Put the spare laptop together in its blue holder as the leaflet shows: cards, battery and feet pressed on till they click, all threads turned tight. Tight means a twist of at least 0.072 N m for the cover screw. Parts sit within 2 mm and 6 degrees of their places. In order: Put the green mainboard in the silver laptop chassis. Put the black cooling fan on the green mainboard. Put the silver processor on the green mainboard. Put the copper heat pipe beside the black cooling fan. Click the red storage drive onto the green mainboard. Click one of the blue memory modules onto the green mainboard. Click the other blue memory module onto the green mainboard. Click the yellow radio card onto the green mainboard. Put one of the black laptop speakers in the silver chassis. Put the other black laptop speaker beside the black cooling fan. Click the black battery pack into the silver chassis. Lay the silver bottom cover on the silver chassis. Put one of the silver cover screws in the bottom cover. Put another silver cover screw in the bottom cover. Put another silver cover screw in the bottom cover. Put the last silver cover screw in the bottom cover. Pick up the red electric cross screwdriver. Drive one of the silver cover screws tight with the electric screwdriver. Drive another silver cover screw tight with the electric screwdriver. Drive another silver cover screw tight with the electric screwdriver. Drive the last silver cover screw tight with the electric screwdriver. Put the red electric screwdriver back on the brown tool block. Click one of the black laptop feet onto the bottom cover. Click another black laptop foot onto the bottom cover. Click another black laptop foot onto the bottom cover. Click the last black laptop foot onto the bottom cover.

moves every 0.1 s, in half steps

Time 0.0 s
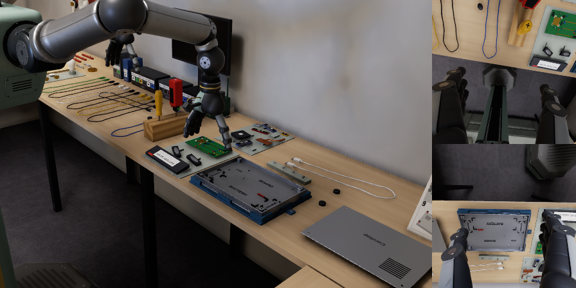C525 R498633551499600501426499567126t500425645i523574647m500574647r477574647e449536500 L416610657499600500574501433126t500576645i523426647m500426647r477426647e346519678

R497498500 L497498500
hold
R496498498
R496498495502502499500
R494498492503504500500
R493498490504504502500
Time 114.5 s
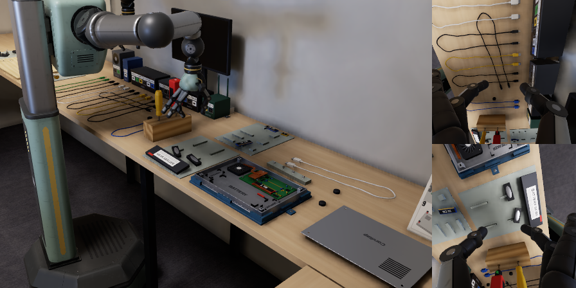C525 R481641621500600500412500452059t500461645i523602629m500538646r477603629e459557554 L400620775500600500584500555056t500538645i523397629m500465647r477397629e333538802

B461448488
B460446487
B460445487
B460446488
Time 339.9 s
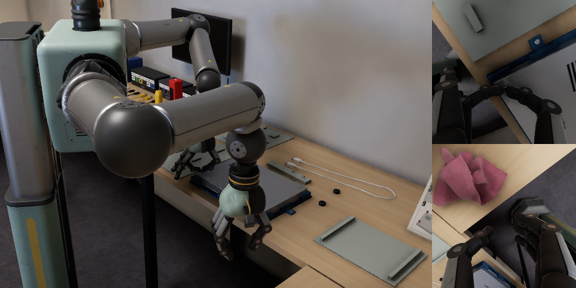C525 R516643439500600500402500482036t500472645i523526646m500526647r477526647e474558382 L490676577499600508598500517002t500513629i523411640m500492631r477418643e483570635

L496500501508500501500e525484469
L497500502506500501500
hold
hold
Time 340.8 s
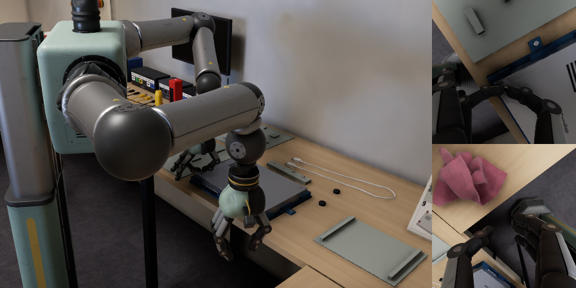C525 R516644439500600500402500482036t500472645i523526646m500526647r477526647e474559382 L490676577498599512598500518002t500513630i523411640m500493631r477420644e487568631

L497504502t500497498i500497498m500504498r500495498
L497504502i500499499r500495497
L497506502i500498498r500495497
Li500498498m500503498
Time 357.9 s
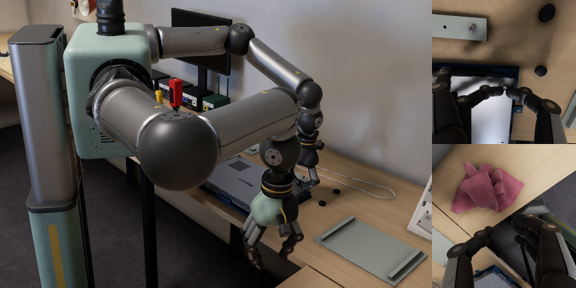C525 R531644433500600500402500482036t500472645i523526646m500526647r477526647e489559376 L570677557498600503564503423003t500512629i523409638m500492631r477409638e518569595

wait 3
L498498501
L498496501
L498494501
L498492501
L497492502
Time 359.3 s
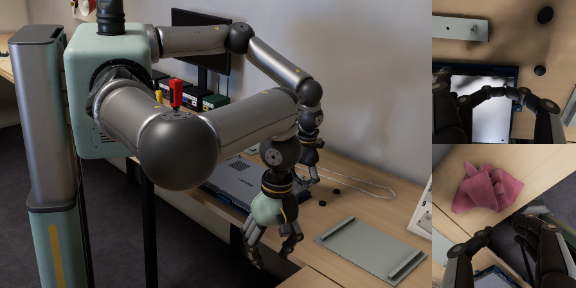C525 R531644433500600500402500482036t500472645i523526646m500526647r477526647e489559376 L570675557498600503564503423000t500510628i523409638m500495629r477409638e518569595

hold
Li500499500m500501500r500498499
Lt500502500i500495496m500496500r500494496
Lt500506500i500490493m500491501r500492494
Lt500507501i500490492m500490501r500491493
Lr500493495
Lt500503500
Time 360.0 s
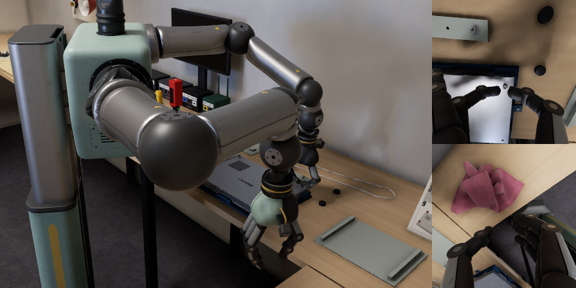C525 R531644433500600500402500482036t500472645i523526646m500526647r477526647e489559376 L570675557498600503564503423010t500515629i523399631m500487630r477401632e518569595

Lr500498498
hold
L498494501
L498490501r500496496
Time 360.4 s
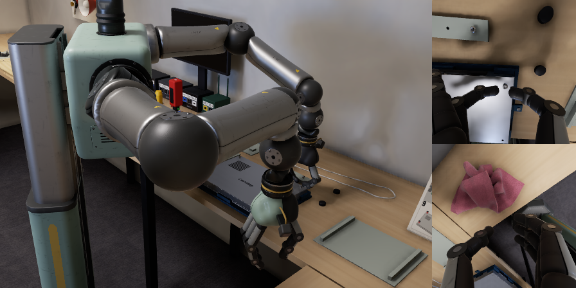C525 R531644433500600500402500482036t500472645i523526646m500526647r477526647e489559376 L570675557498600503564503423014t500517628i523398629m500485631r477401633e518568595

L497488500r500496496
Lr500496496
Lr500496496
L497500502r500496496
Lr500496496
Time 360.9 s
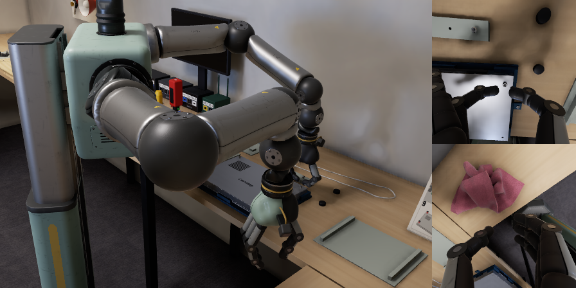C525 R531644433500600500402500482036t500472645i523526646m500526647r477526647e489559376 L570674557498600503564503423015t500517629i523398629m500485631r477401633e518568595

hold
hold
L499486506t500501501m500499500
L501478514r500496496
L509488543497500500500t500501500
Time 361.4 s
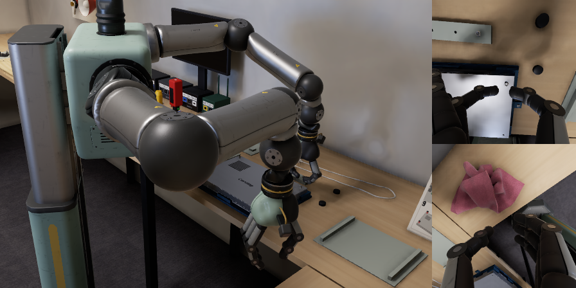C525 R531644433500600500402500482036t500472645i523526646m500526647r477526647e489559376 L570671559498600502564503423016t500518629i523398629m500484631r477402633e517566596

L519506576496500498500
L524514592
L524514589498500497500r500496496
L519510573
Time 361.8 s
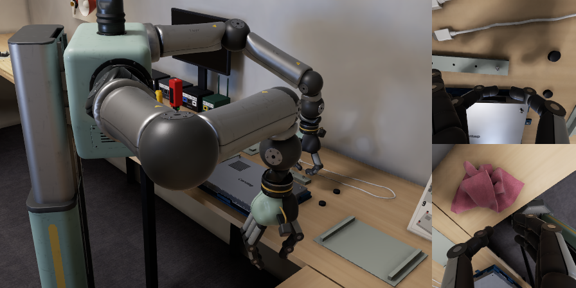C525 R531643434500600500402500482036t500472645i523526646m500526647r477526647e489559376 L576674578500600500564500424017t500518629i523398629m500484631r477402633e515568604

L511506549
L504502525r500494494
L500500510
hold
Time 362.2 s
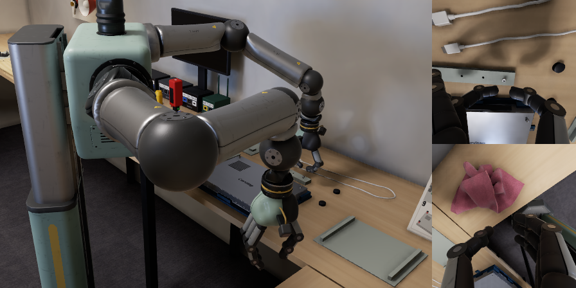C525 R531644433500600500402500482036t500472645i523526646m500526647r477526647e489559376 L577675582500600500564500423017t500518629i523398629m500484631r477401632e514569605

Lr500496496
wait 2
L497508502
L497516502
L497522502r500496496
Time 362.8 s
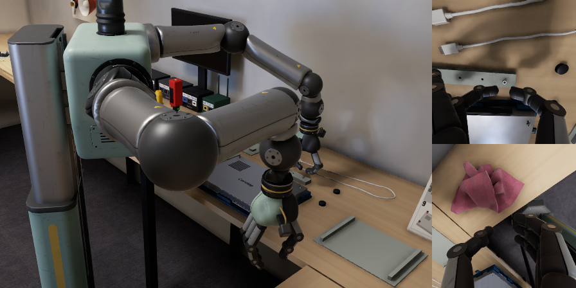C525 R531644433500600500402500482036t500472645i523526646m500526647r477526647e489559376 L577677583500600500564500423017t500518629i523398629m500484631r477402633e514570605

L497520502
L496516501
L497510500
L498506501r500496496
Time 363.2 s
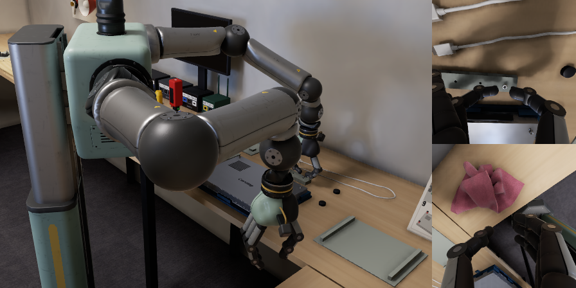C525 R531644433500600500402500482036t500472645i523526646m500526647r477526647e489559376 L577681583500600500564500423017t500518629i523398629m500484631r477402633e514572604

L498506501
L497506502
L497504502
Lr500496496
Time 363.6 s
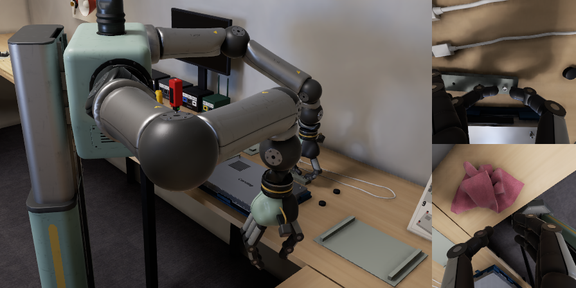C525 R531644433500600500402500482036t500472645i523526646m500526647r477526647e489559376 L577682583500600500564500423017t500518629i523398629m500484631r477402633e515573604

L497500500
hold
hold
Lr500496496
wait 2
Lt500497501m500504500r500495495
Lt500495501m500505500
Lt500495500m500505500
Lt500496500m500505500
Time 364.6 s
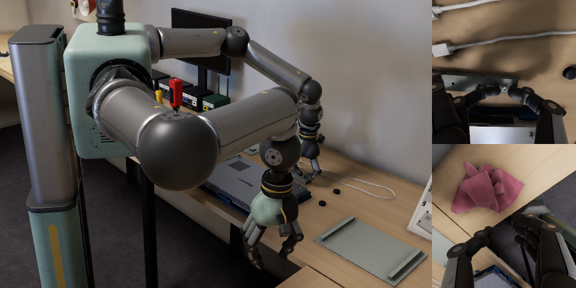C525 R531644433500600500402500482036t500472645i523526646m500526647r477526647e489559376 L577682583500600500564500423011t500515629i523398629m500487631r477402633e515573604

Lt500496500m500505500
Lm500505500
Lt500496500m500505500
Lt500500498m500502498r500496496
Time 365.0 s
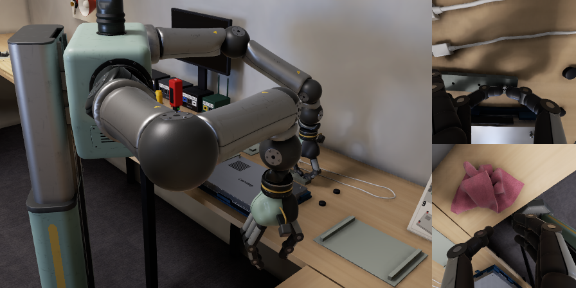C525 R531644433500600500402500482036t500472645i523526646m500526647r477526647e489559376 L577682583500600500564500423003t500512630i523398629m500491632r477402633e515573604

Lt500498497i500504503m500505496r500498498
Li500506505m500505496r500502501
Lt500496498i500506505m500506497r500503503
Li500506505m500505498r500503502
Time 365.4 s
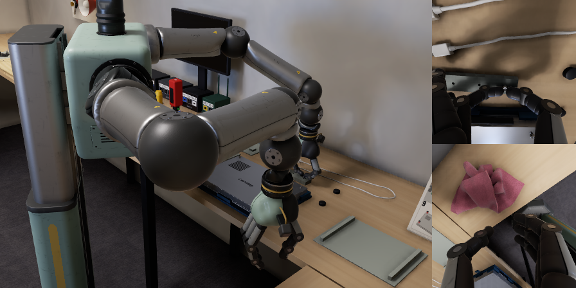C525 R531644433500600500402500482036t500472645i523526646m500526647r477526647e489559376 L577682583500600500564500423003t500512629i523402633m500492630r477406637e515573604

Li500506505r500501501
Li500507505r500502501
L497498502r500504502
Lt500497498i500502502m500506497r500503502
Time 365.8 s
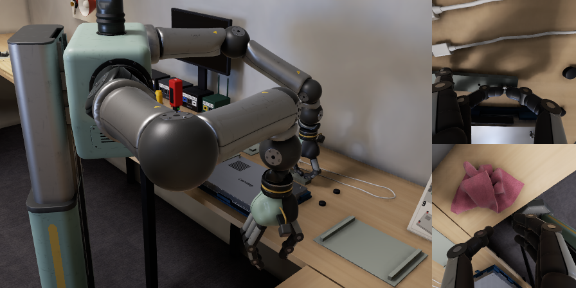C525 R531644433500600500402500482036t500472645i523526646m500526647r477526647e489559376 L577682583500600500564500423003t500512629i523409638m500492631r477408638e515573604

L498496501i500503502r500504503
L498492501r500505503
L498490501i500502501r500503502
L497488502r500500499
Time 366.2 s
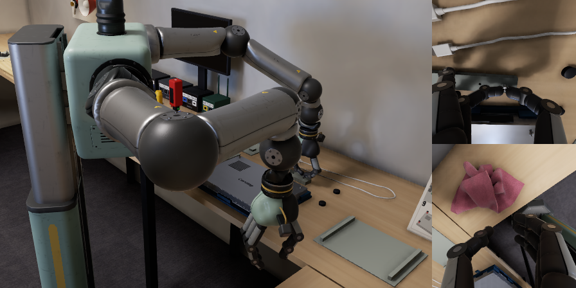C525 R531644433500600500402500482036t500472645i523526646m500526647r477526647e489559376 L577681583500600500564500423003t500512629i523412641m500492631r477414642e515573604

L496486501i500501500r500501500
L498484501i500502501
L498486501i500503502r500504502
Li500504502
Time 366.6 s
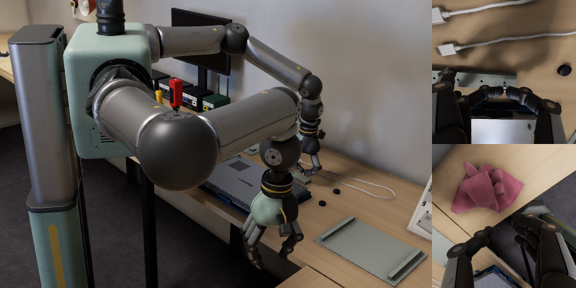C525 R531644433500600500402500482036t500472645i523526646m500526647r477526647e489559376 L577678583500600500564500423003t500512629i523414641m500492631r477415642e514571605

hold
Li500501500
Li500501500
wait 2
L497484500m500505497
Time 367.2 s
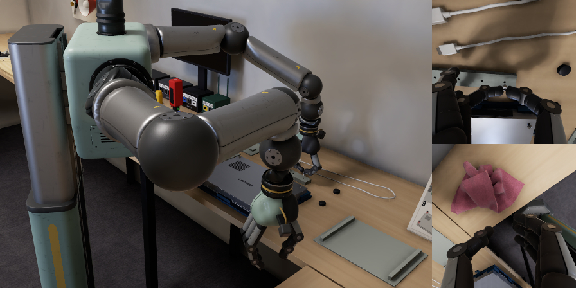C525 R531644433500600500402500482036t500472645i523526646m500526647r477526647e489559376 L577678583500600500564500423003t500512629i523418643m500492631r477417643e514571605

L496468498t500497499i500498499r500499499e500478500
L485454484500508500500i500497499m500504498r500498499e496462505
L470448463500518500500t500498499i500496498r500496498
L453454440501528502500i500496498r500496498
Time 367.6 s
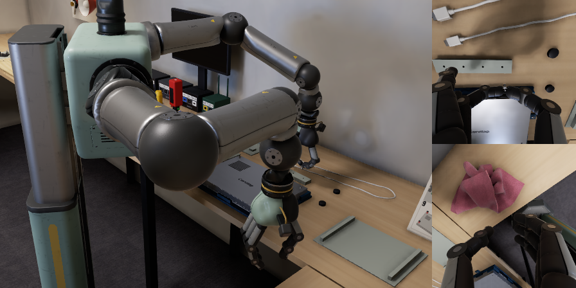C525 R531644433500600500402500482036t500472645i523526646m500526647r477526647e489559376 L573668577500600501557500418003t500512629i523415641m500492631r477415641e513563607

L444470425501534502500i500497498r500496498
L438484417501538502500i500497498
L438494417503538500500
L437498415503538500500i500498499r500498499
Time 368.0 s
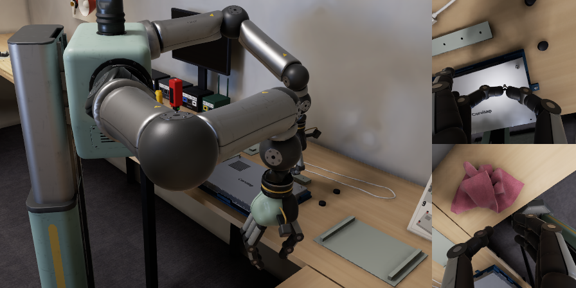C525 R531644433500600500402500482036t500472645i523526646m500526647r477526647e489559376 L560665559500600502532502405003t500512629i523412639m500492631r477411640e513558604

L438498417501538502500i500498499
L437500415501538502500r500499499
L437502415501536502500
L438508417501536502500
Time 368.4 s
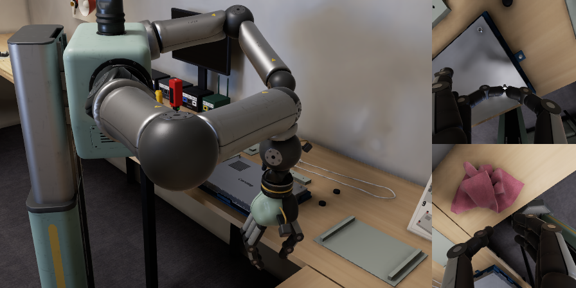C525 R531644433500600500402500482036t500472645i523526646m500526647r477526647e489559376 L547666540500600504504504400003t500512629i523410639m500492631r477410639e516556596

L439514418501538502500
L451516434502530499500
L464512455502522499500
L480506477
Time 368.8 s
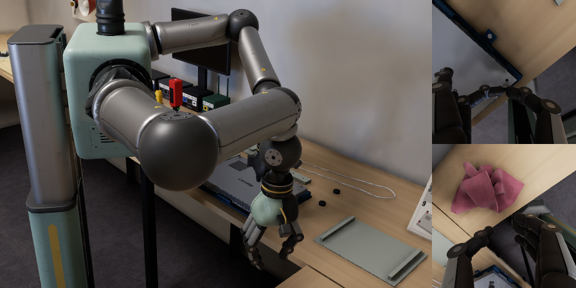C525 R531644433500600500402500482036t500472645i523526646m500526647r477526647e489559376 L537669527501600505483505402003t500512629i523410639m500492631r477410639e519558585

hold
hold
hold
hold
hold
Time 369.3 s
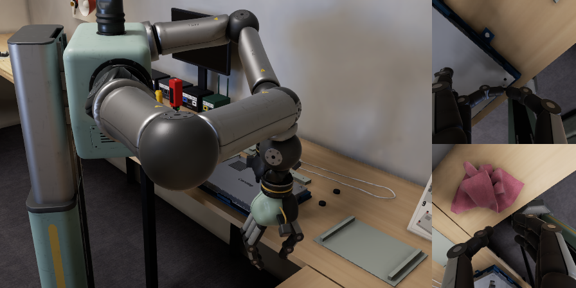C525 R531644433500600500402500482036t500472645i523526646m500526647r477526647e489559376 L537669527501600505483505402003t500512629i523410639m500492631r477410639e519558584

L497510502
L498522504497500500500
L498520504
L498514504
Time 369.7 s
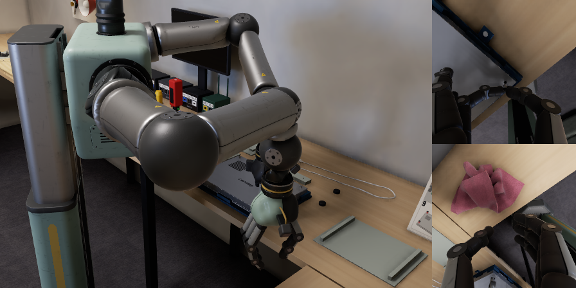C525 R531644433500600500402500482036t500472645i523526646m500526647r477526647e489559376 L537673527501600504483504401003t500512629i523410639m500492631r477410639e519560584

L498508501
L497508500
hold
hold
